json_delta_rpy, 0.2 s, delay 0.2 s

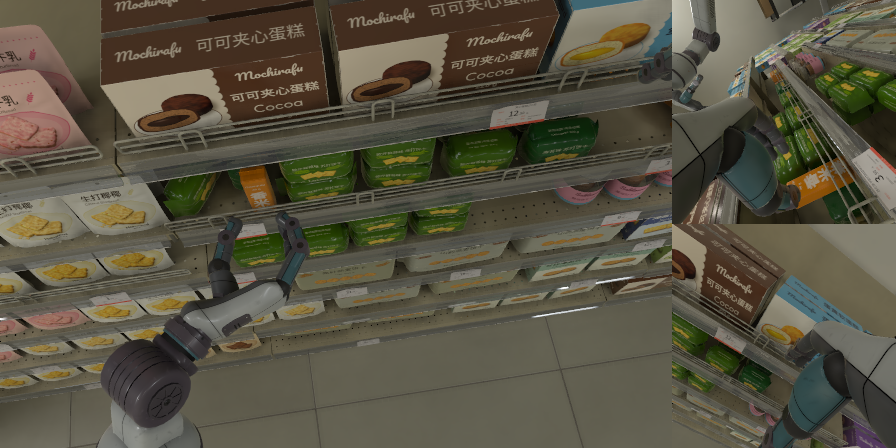R 596 -74 1475, 0 0 -100, 100 0 0, 119, tips 21 -14 152, 30 130 154, 6 130 155. L 650 405 1252, 98 -17 -9, 17 99 0, 48, tips 22 -24 153, 30 -92 155, 6 -93 154. Camera 310 300 2040, 39 0 -92, -15 -99 -6

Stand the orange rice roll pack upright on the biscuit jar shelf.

{"right": {"position": {"x": 0.0, "y": 0.1, "z": 0.0}}, "left": {"position": {"x": 19.2, "y": -0.2, "z": -0.8}, "grip": 0.40}}
